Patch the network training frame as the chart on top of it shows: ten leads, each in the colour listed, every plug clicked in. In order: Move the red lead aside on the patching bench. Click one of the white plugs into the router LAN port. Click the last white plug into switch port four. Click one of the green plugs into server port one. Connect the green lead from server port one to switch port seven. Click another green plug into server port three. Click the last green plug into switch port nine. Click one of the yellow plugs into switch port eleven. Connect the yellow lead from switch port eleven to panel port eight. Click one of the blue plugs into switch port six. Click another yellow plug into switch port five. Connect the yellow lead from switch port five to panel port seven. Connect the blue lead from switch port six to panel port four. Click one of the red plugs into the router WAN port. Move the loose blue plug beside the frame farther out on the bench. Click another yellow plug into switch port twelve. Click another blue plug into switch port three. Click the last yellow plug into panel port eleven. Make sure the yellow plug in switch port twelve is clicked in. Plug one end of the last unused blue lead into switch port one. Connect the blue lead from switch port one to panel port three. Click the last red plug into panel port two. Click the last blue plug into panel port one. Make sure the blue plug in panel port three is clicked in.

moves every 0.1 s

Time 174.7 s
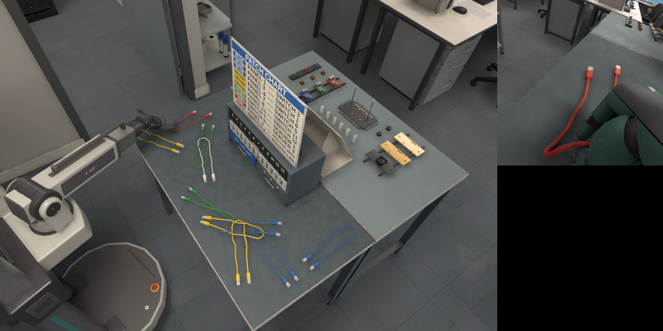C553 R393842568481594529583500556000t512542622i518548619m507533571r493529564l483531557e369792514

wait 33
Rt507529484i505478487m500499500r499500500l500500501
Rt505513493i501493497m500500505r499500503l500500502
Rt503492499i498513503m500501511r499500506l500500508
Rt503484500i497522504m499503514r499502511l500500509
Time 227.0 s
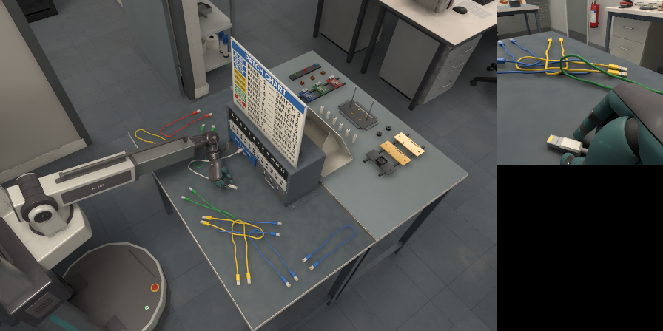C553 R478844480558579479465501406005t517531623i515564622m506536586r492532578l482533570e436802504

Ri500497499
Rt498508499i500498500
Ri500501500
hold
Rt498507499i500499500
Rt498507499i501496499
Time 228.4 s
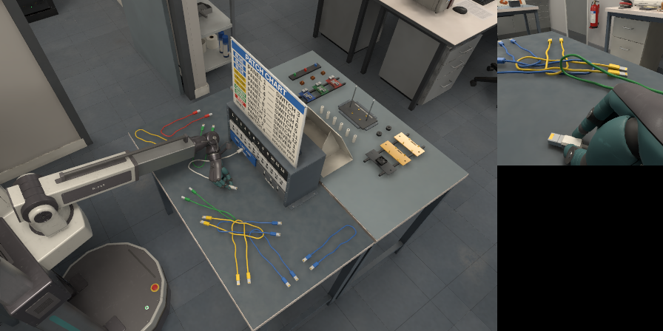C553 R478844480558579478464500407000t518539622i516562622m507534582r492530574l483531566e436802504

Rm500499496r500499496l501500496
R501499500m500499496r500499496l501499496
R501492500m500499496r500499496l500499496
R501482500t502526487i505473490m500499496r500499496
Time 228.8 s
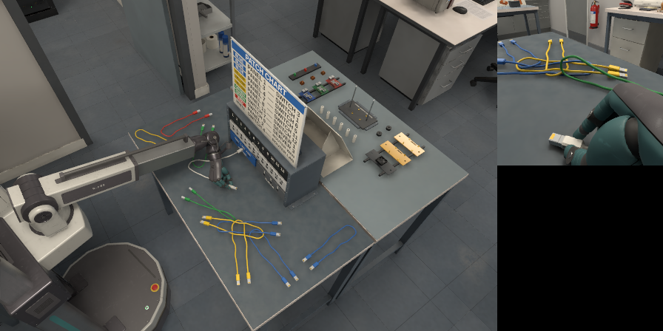C553 R478843480558579478464500407000t517539622i516562622m506533578r492529570l484530560e436801504

R500477500t501518493i503482495m500499496r500499496l500500498
R500479500t500513495i502486496m501499496r500500496l500501498
R501484500m501499496r500500496
R501491500t500515494i502487496m500500497
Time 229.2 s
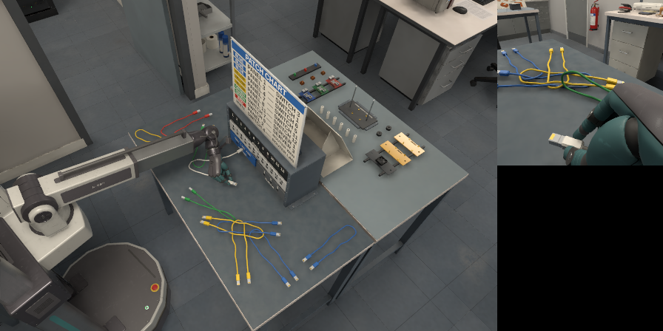C553 R478834480558579478464500407000t517538622i516562622m507532573r492529565l483531557e436793504

Rm500500497r500500497
hold
hold
R501493508500492500500
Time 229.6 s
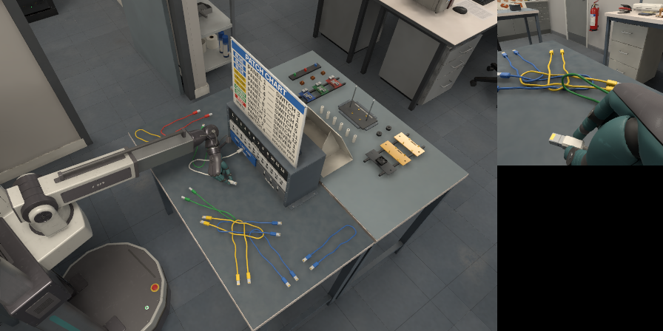C553 R478833480558579478464500407000t516538622i516562622m507532571r492528564l483531556e436793504

R501484516501484500500
R500479521501478500500t502516494i503484496m500501499
R501478523501475499500
R502477525501474499500t502518492i503481494
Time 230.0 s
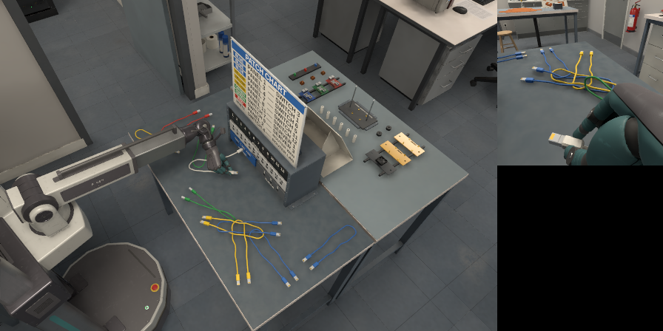C553 R479825489562579497494501400000t517539622i517563622m507532570r492528564l483531556e426785503

R502477525501474500500t502521491i503477493
R502477525501473500500t503524488i504475491
R502477525501473499500t503527486i504472489
R503477526501473499500t504530484i506470488
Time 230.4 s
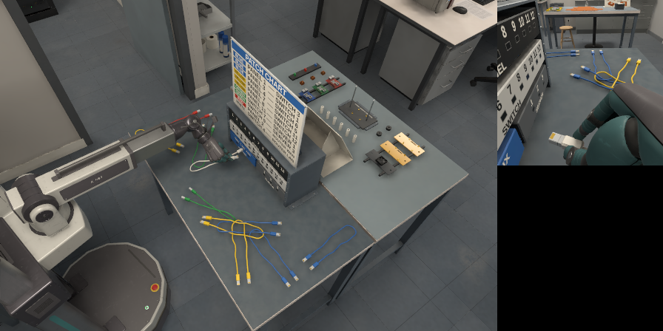C553 R479815501558578522533502406000t517539623i516561622m507533570r492528564l483531556e418776500

R506481526501475499500
R514495524501482499500
R520509521501491500500
R515510512501497500500
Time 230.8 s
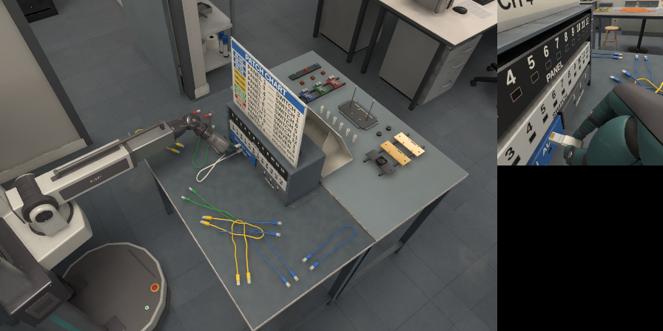C553 R484812512551578537557502418000t517539622i516561622m507533570r492528564l483531556e420774500

R506504504
Rt503526487i505473490
Rt502518492i503482494l501500500
Rt501513495i502487497
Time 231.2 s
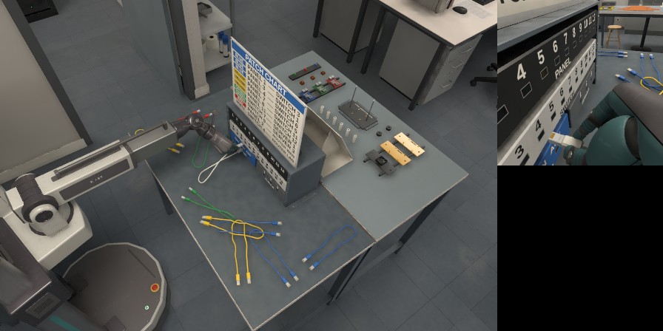C553 R485813513551578538557502418000t517539622i516562622m507533570r492528564l483531556e422775500

hold
hold
R502500501501499500500l500500501
R504501502502498499500
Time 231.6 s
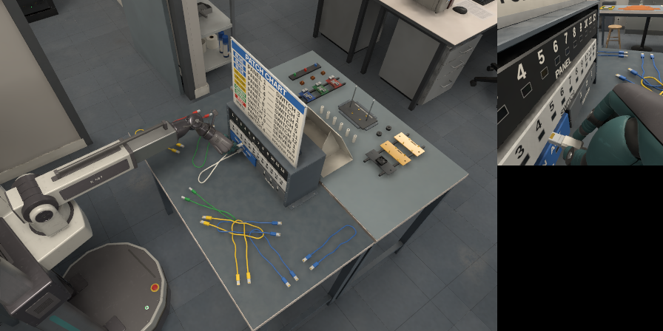C553 R486813513551577538558503418000t517538623i516561622m507533570r493528564l483531556e422775500

R506502503503498498500
R506502503503498498500
R504500503502498499500
R502499502
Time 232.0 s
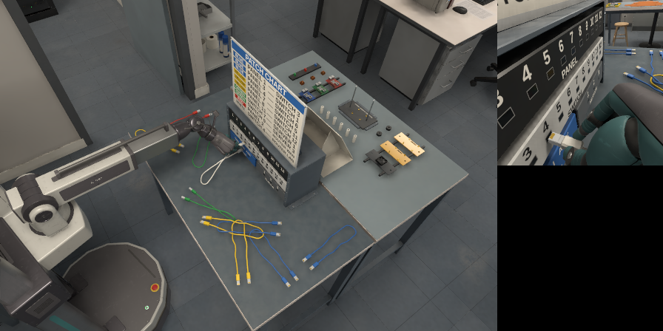C553 R488813514551574543560505420000t517538623i516561622m507533570r493528564l483531556e423776499

R502500502
R501502502
R501503500
R502502498
